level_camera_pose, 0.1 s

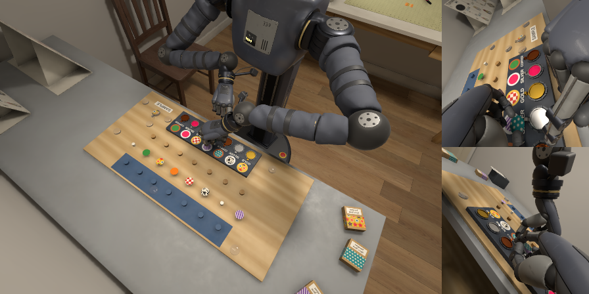R 24 718 595, -5 94 -34, -14 -34 -93, 0, tips 33 78 94, 29 110 121, 5 41 64, -10 37 58, -22 37 55. L -25 724 497, 0 100 0, 98 0 -19, 11, tips 17 -28 106, 18 -64 107, 6 -43 70, -10 -41 62, -22 -39 57. Base. Camera 1582, 0 84 54, 100 -1 0
R506680399495594466486466407000t500500500i500500500m500500500r500500500l500500500 L494681374500600500598500481011t500500500i500500500m500500500r500500500l500500500 B500500500

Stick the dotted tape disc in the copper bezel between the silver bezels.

R507680398495594466486466407000m500500501r500500501l501500501 L504682375500600500598500482010t500500499i500502499m500500501
